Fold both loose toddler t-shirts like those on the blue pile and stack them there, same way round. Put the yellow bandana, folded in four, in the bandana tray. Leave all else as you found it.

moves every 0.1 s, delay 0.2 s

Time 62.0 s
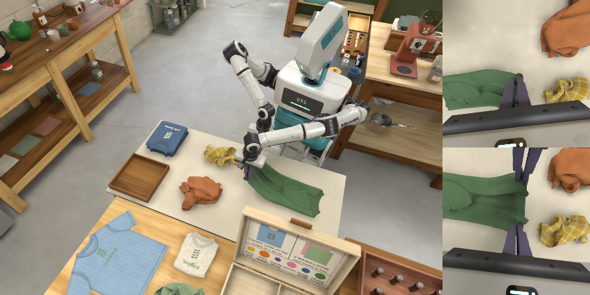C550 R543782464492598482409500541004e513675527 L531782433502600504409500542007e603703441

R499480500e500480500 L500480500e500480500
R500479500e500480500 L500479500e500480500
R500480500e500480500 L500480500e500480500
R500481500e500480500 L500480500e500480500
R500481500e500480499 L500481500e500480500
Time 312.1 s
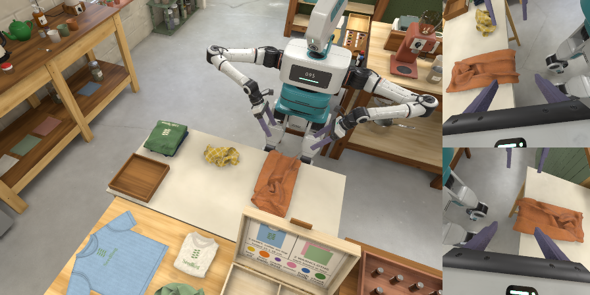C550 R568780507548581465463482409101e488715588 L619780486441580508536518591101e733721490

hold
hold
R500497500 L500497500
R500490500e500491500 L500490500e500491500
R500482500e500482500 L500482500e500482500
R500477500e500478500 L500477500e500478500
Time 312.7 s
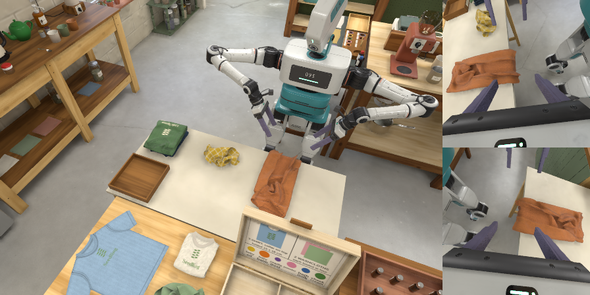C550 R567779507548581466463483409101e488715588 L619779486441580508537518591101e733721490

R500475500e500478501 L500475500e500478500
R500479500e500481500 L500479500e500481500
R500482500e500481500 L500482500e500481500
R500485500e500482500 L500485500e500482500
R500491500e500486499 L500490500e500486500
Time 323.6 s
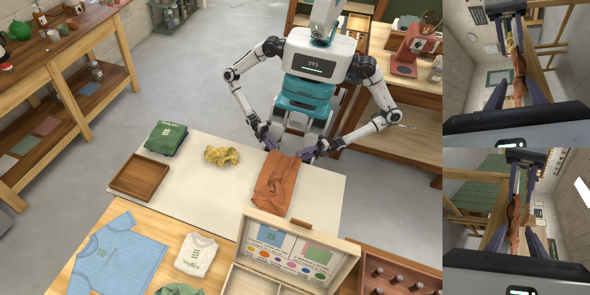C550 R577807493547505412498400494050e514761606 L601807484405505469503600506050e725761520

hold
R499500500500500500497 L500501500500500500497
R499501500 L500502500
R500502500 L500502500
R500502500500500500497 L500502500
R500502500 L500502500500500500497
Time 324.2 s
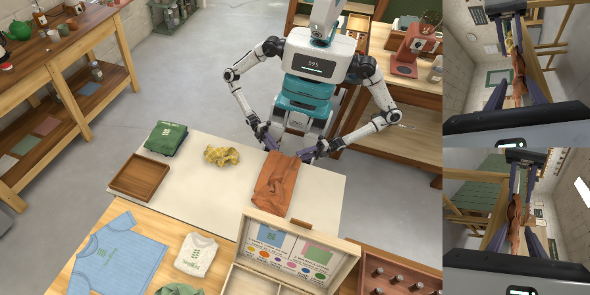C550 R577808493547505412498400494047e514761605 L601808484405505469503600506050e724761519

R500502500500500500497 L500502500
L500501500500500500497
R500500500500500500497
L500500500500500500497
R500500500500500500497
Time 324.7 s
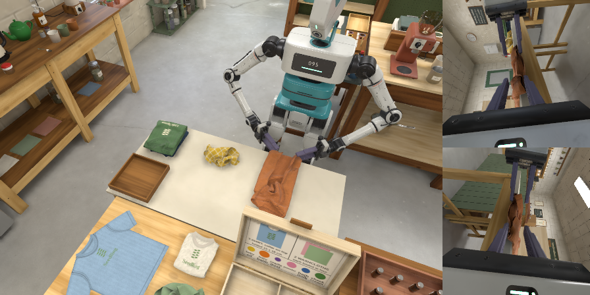C550 R577809493547505412498400494038e514761605 L601809484405505469503600506041e724761519

L500500500500500500497
R500500500500500500497
L500500500500500500497
R500500500500500500497
L500500500500500500497
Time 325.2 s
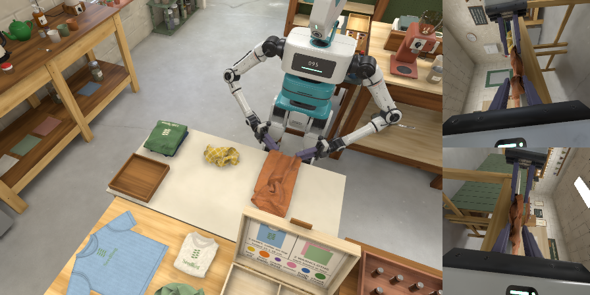C550 R577809493547505412498400494032e514761605 L601809484405505469503600506035e724761519

R500500500500500500497
L500500500500500500497
R500500500500500500497
L500500500500500500497
R500500500500500500497
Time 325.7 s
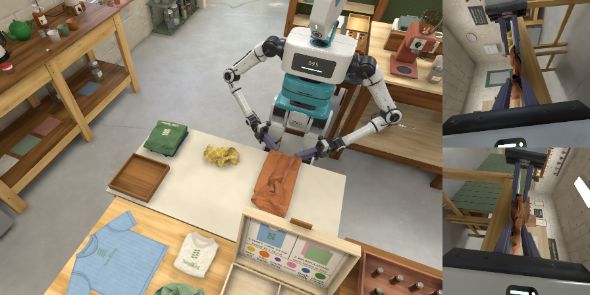C550 R577809493547505412498400494026e514761605 L601809484405505469503600506026e724761519

L500500500500500500497
R500500500500500500497
L500500500500500500497
R500500500500500500497
L500500500500500500497
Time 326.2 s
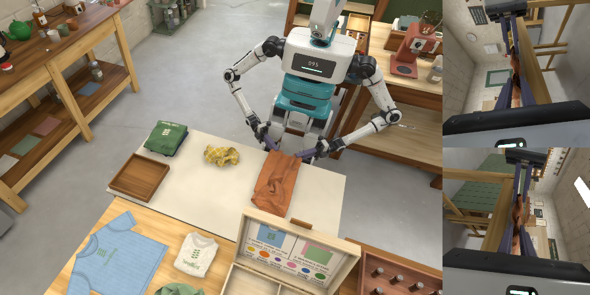C550 R577809493547505412498400494017e514761605 L601809484405505469503600506020e724761519

R500500500500500500497
L500500500500500500497
R500500500500500500497
L500500500500500500497
R500500500500500500497
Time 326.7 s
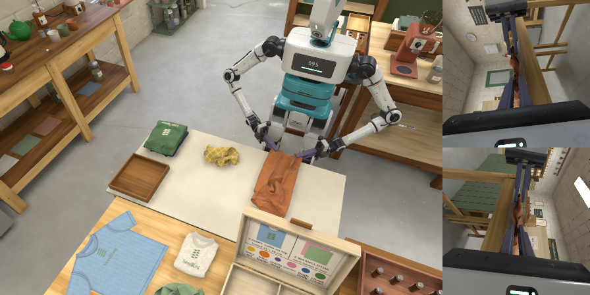C550 R577809493547505412498400494011e514761605 L601809484405505469503600506011e724761519

L500500500500500500497
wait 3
R500500500500500500505
L500500499500500500505
hold
hold
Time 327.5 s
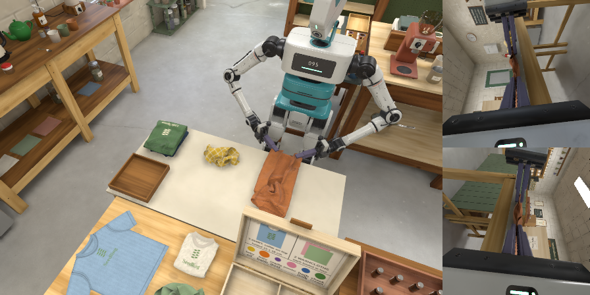C550 R577809493547505412498400494005e514761605 L601809484405505469503600506005e724761519

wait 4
R500498501502500499500 L500498501502500499500
R501495502504500498500 L500496503504500498500
R501491504506500497500 L502491504506500498500
R502488506507500497500 L503488506507500497500
R503487507508500497500 L503487507508500497500
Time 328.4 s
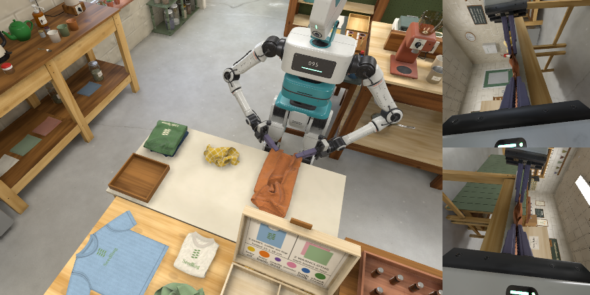C550 R577808494547506412497400492005e513760606 L601808484405506469504600508005e725760519

R503486507508500496500 L503486507509500497500
R503485508509500496500 L503485507509500497500
R503484508509500496500 L503484508508500497500
R504483507508500496500 L502483507509500497500
R503484505508500496500 L502483505509500497500
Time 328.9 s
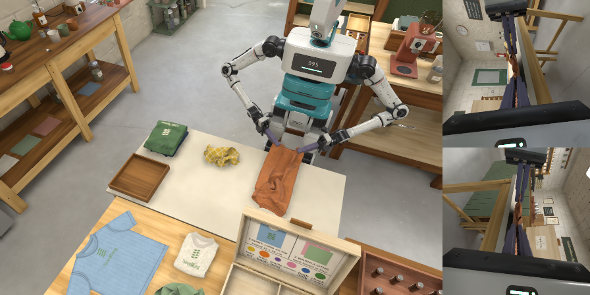C550 R578801497548516413491403477005e510755613 L603801487406516471509597523005e732755522

R502484504508500496500 L502483504509500497500
R502483503509500496500 L501484504508500496500
R502483503509500496500 L501484504508500496500
R501483503508500497500 L501483502509499497500
R500484502508500497500 L501483501509499497500
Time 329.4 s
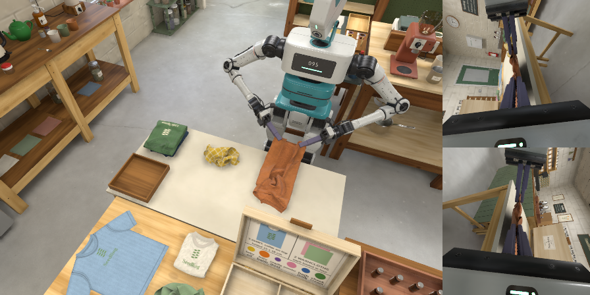C550 R580791500550528418483410460005e514755622 L604791491407528475516590540005e735755533

R500483501509500496500 L501484501509500496500
R500482500509500496500 L500483500509500496500
R500481498509500496500 L499481499509500497500
R499481497508500497500 L499481498509500497500
R498482497508500497500 L498482497508500496500
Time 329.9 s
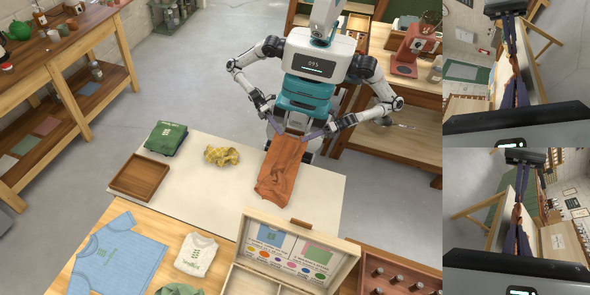C550 R580782501552538423478419445005e518758623 L604782491410538480522581555005e732759539

R499485496507500497500 L498485496506500497500
R499490497505500498500 L499489497505500498500
R500495498502500499500 L499494498
R500498500
hold
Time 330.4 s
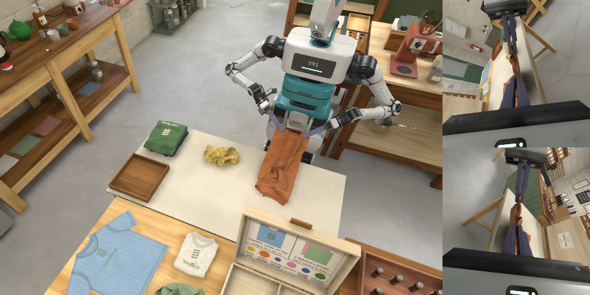C550 R579773500554545429474429435005e516759616 L604773490412545486526571565005e729761532

hold
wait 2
R500501499
hold
R500500499 L500500499
hold
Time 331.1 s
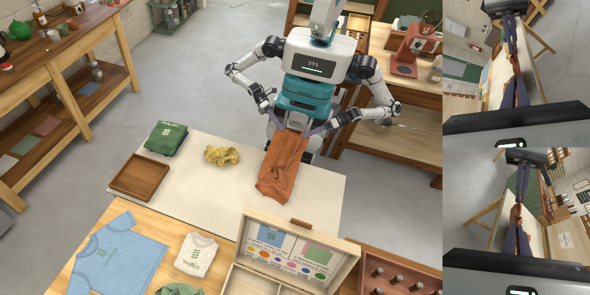C550 R579773499554545429474429435005e516759615 L603773490412545486526571565005e728761531

hold
hold
R499499499502500499500 L499499500502500499500
R499498498504500498500 L499498499505500498500
R498497497507500497500 L498497497507500498500
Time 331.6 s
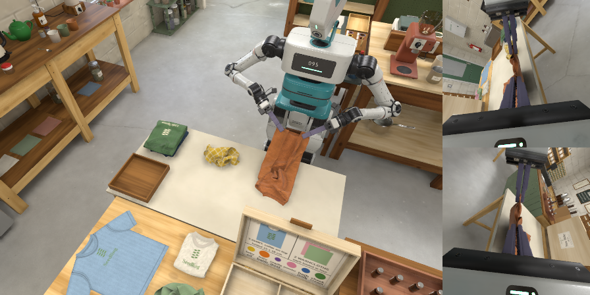C550 R579773499554546429474429434005e516760615 L603773489412546486526571566005e728761531

R498496497509500497500 L498497496508500497500
R498496497509500497500 L498496497509501496500
R498496497509500496500 L498496497509501496500
R498496496509500496500 L498496496509500496500
R498496496509500496500 L497495496509500497500
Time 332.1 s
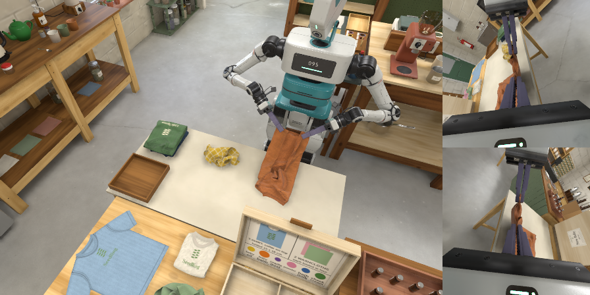C550 R578771498557552436470441425005e513760607 L602771488415552493530559575005e724762523

R498496497509500496500 L497495496509500497500
R498496497508500496500 L498496497508500497500
R498497497506500497500 L499497498507500497500
R499497498505500498500 L499498498505500498500
L499498499503500499500
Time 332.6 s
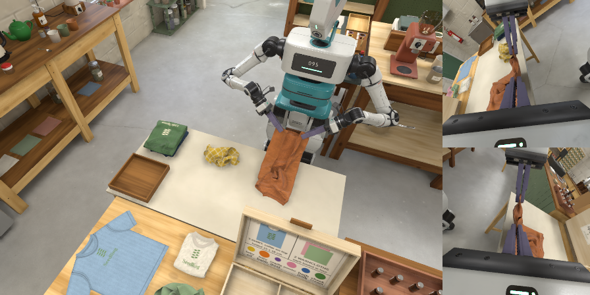C550 R577769496560557444467455417005e511760598 L601769486418557501533546583005e719762513

hold
hold
hold
B502500500
B512500500
B526500500
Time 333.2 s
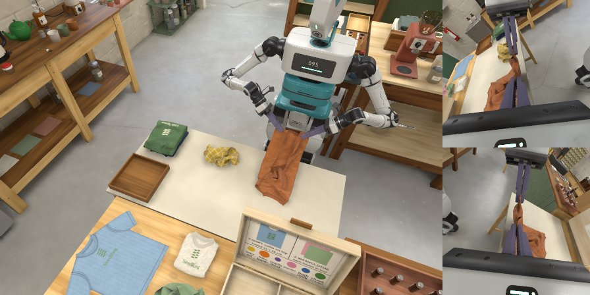C550 R577768495561559447466459415005e510759595 L601768486419559504534541585005e717762510

B541500500
B551500500
B555500500
B553500500
B545500500
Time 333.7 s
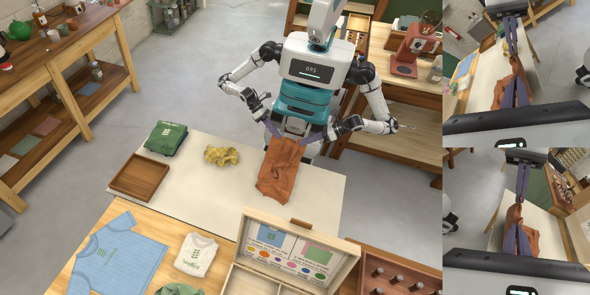C550 R571768481561559447466459416005e504759580 L595768471419558504534541585005e711762496

B532500500
B516500500
L501499502
hold
hold
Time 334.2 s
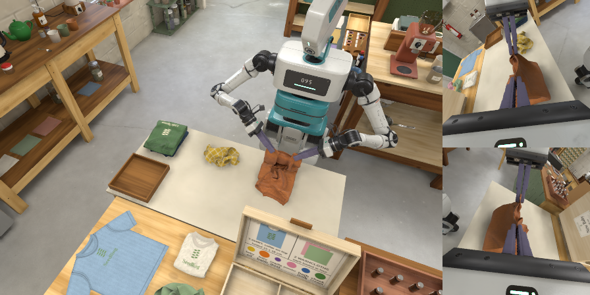C550 R562769460561559447466459415005e495759561 L586769451419559505534540585005e702762476

hold
hold
hold
R499500499502500499500 L499500499502500499500
R497501496505500498500 L498500497505500498500
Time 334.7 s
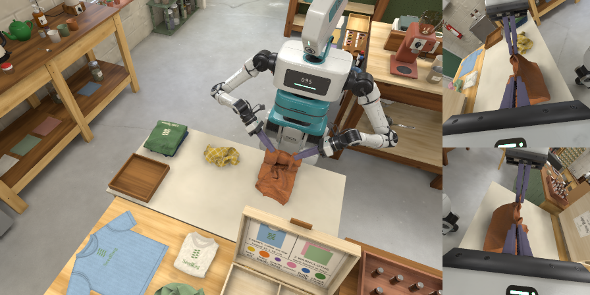C550 R562768461561559447466459415005e496759561 L586768452419558504534541585005e702762477

R496501494508500497500 L496501495508500497500
R496501493510500496500 L495502493510500496500
R495501493511500495500 L495502492511500495500
R494502493511500495500 L495502492511500495500
R495502492511500496500 L496502493511500495500
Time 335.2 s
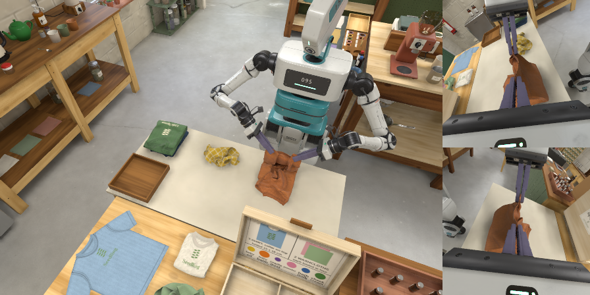C550 R561769459564561454464470412005e495759555 L585769450422561511536530589005e698762471

R496502492511500496500 L496502493511500496500
R496503491511500496500 L496503492511500496500
R495504490511500496500 L496503490511499495500
R495505489511500495500 L495505489511499495500
R495507489511501495500 L495507488511500495500
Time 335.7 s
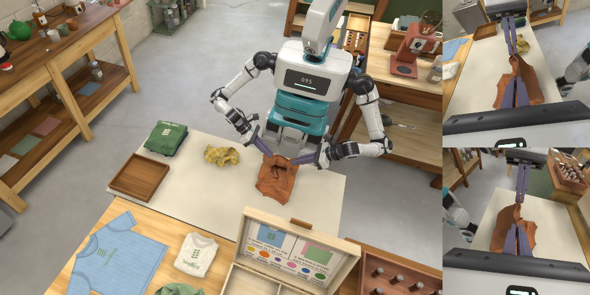C550 R558770455569564467463492407005e495757544 L582770445427564525538507592005e689761463

R495508489511501496500 L495508488511500496500
R495509488511500496500 L495508488510500496500
R495511487511500496500 L495510487510500495500
R494512486510500496500 L495512487510500495500
R494513486510500496500 L495514487510499496500
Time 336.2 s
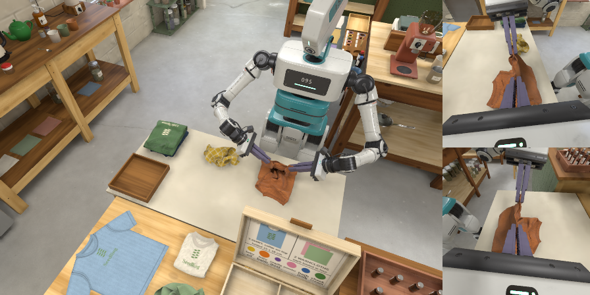C550 R556774449575563481463516408005e498755532 L580774439432563538537485592005e680759457

R495514487510501496500 L495514487510499496500
R495515488510501497500 L495515488509500496500
R495516489509500497500 L495516489509500496500
R496516489508500497500 L495517489508499496500
R496517490507500498500 L496517490507499496500
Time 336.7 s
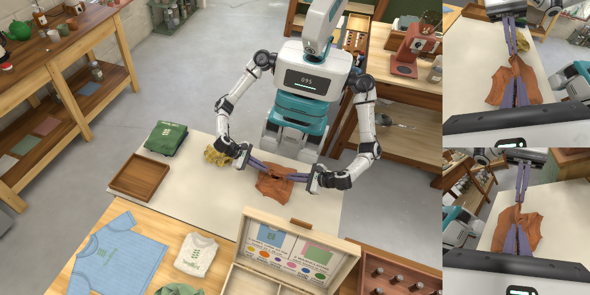C550 R553780442580560492465534413005e502753520 L577780432437560549535466587005e670756452

R496518491507501498500 L497518491507500496500
R496519492508501497500 L497519492508500497500
R497519493508500497500 L497519493507500497500
R497519493506500498500 L498519494506500497500
R498516495505500499500 L498516495504500497500
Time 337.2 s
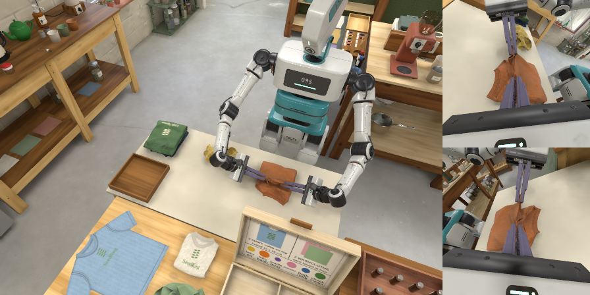C550 R551791436584555502468551420005e509748509 L575791427441555559532449580005e659752448

R499512498504500499500 L499511497503499498500
L500506499
R499502500 L501503500501500499500
hold
hold
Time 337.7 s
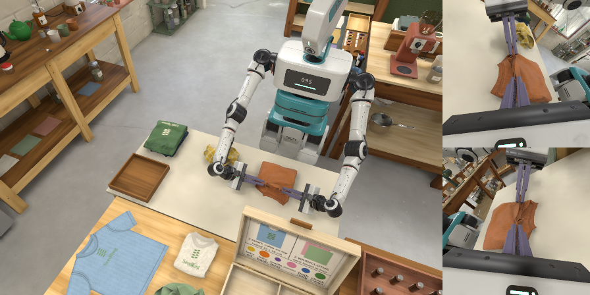C550 R550798434585552506470558424005e517740497 L574798425442552563530442575005e650748446

R500500500501500500500
L500499500
R501500500500500500519 L500499500500500500519
hold
hold
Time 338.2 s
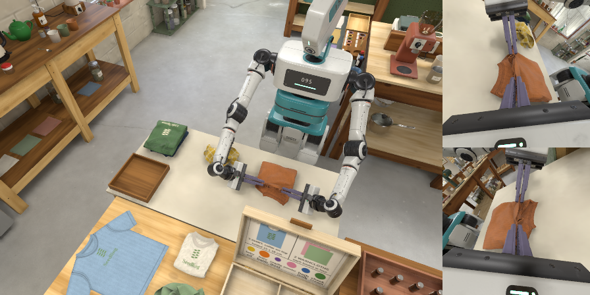C550 R550798434585552507470559425005e518739497 L574798425443552563530441575005e649747446

hold
hold
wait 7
R500500501 L500500501
hold
R500500501
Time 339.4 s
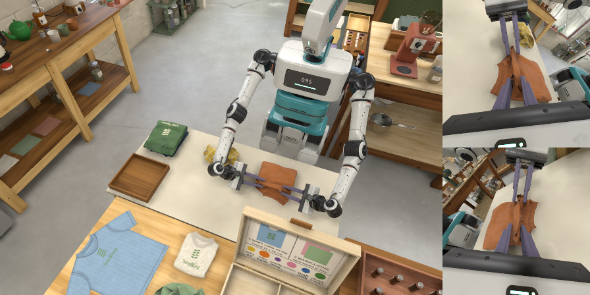C550 R550798434585552507470559425024e517740497 L574798425443552564530441575024e649747446

hold
hold
R496500499499500501500 L502501497499500501500
R491501497497500501500 L505501492497500502500
R486501496495500502500 L507500487495500502500
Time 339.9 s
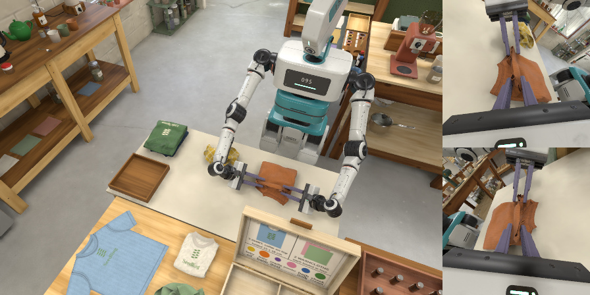C550 R550798435585552507470559425024e517741498 L574798425443552564530441575024e650748446

R483500496494500503500 L509500485494500502500
R481500496493500503500 L511500484493500503500
R481499497492500503500 L512499485492500503500
R482498499492500503500 L512498486491500503500
R482497501491500504500 L513497488491500504500
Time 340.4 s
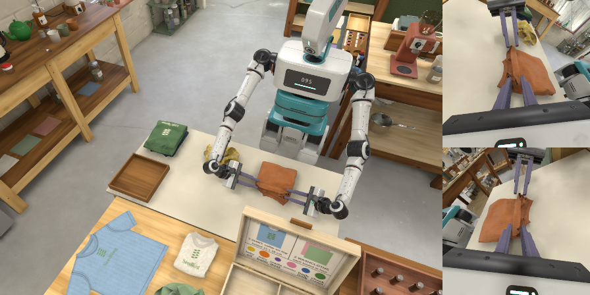C550 R543798433583556502468550420024e514738498 L579798418441555559532450580024e652746444

R484494501490500504500 L513495489490500504500
R485493502490500504500 L512493491490500504500
R487491502489500504500 L511490493490500505500e522509507
R488490503489500504500 L510489494490500505500
R491487504490500504500 L509488496490500504500
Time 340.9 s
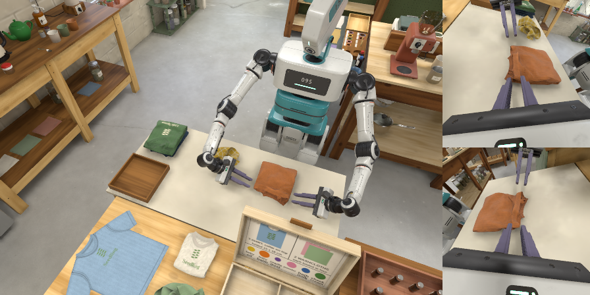C550 R534796433579561492465535413024e505744509 L585796412437561549535466587024e664749445

R493485505490500503500e490509523 L508486498490500504500
R496484506491500503500 L508484501491500504500
R497484506492500503500 L507483502492500504500
R497483506493500503500 L507483503493500503500
R498484507494500502500 L506484503494500503500
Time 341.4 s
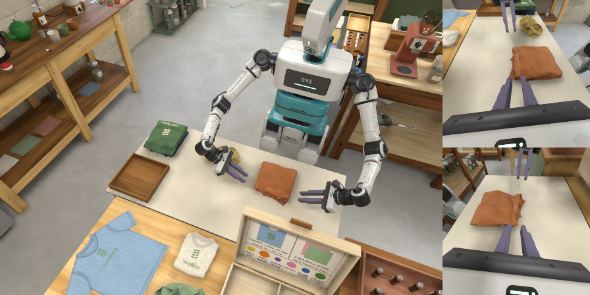C550 R529788435574564479463512408024e497748522 L590788410432564536537488592024e676752450

R499486505495500501500 L505487502496500502500
R499491504496500501500 L503491502497500502500
R499495502 L501495501
hold
hold
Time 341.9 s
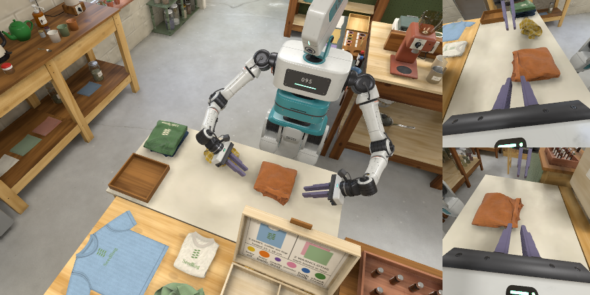C550 R527781438571564471463500407024e493749530 L593781412429564528537500593024e684752453

hold
R500500501499500500540 L497500503498503499540
R500500503499500501540 L495500507495506498540
R500500506498500501540 L492499511493510497540
R501499508497500501540 L490499514491512497540
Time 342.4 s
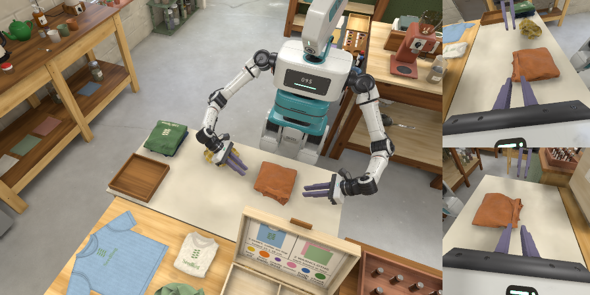C550 R528780438571564471463499407024e493749531 L593780412429565529539501592024e684752452

R501499508497499501540 L489500516491513497540
R501499508497500501540 L490501515491513497540
R501499508497500501536 L490500514490513496540
R501499509497500501500 L490500514490513496500
R501499508496500501500 L490500514491513497500
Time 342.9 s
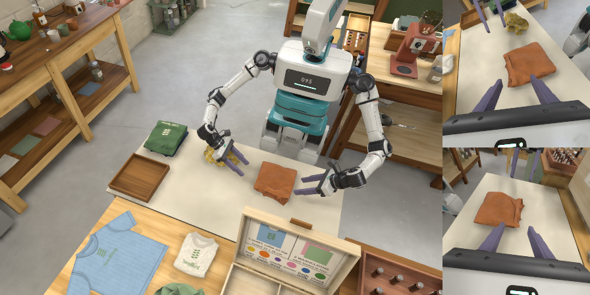C550 R528780442570564468463494407064e492750537 L588780420440573532558512581087e679751449

R501499508496500501500 L491501513491513497500
R501499508497500501500 L491501512490513496500
R501499508497499501500 L491500512490513496500e484498495
R501499508497499502500 L492500511491513497500
R501499508497500502500 L492501510491513497500
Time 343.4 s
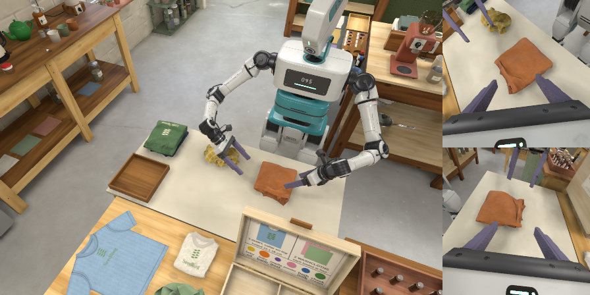C550 R528779447568564463463487408100e490751545 L582781427454583531577520561105e673748446

R501499508497500501500 L492501510490513497500
R501499508497500501500 L492500510490513496500
R501499507497500501500 L494501509491513496500
R500500508497500501500 L494500508491513497500
R501499508497500501500 L494501507491513497500
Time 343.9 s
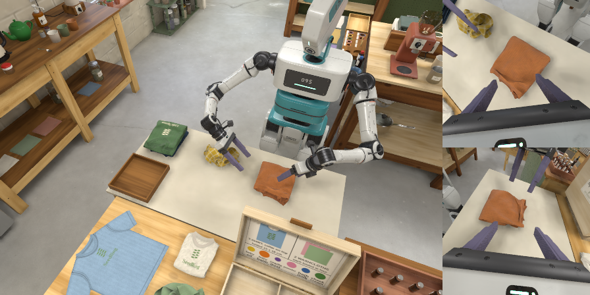C550 R529779451566563460464480409100e489752552 L578781433467591525591523535105e665746444

R501498508497500501500 L494501507490513496500
R501499508497500501500 L495500506490513496500
R501500508496500501500 L496500505491513497500e491490496
R501499510496500502500 L496501505491513497500e493486494
R501499513495500502500 L495502506491513496500e490488495
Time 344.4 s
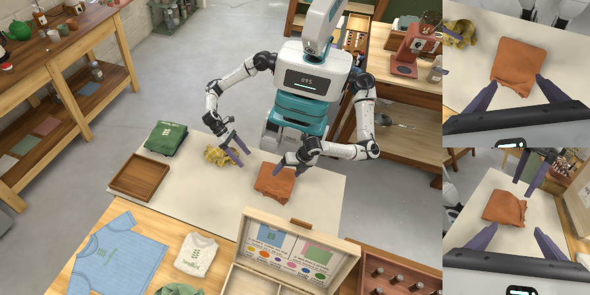C550 R529778455565562456464475410100e489751559 L575781436477596515597521510105e658742442

R502498521491500503500 L491505512493514495500e482492498
R503496530488500504500e504490548 L488511516495514493500e477491499
R504495534487499506500e507487553 L490518515496513493500e478490499
R504495533487499506500e515492550 L492523512496513493500
R504496527490500504500e520499541 L496522507497511494500
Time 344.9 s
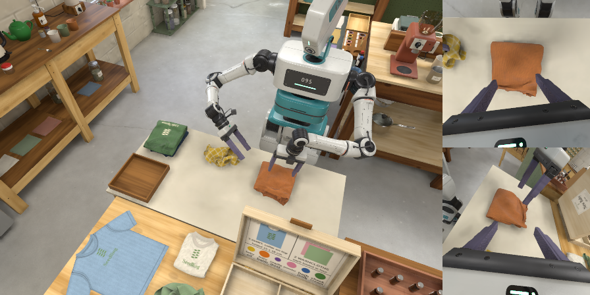C550 R530777466561559447465459415100e489748576 L571784442490599505597511479105e650736440

R502498521492500502500 L498518503498508496500
R501500511 L500510501499504498500
hold
R500500500 L500500500
R500500501500500501500
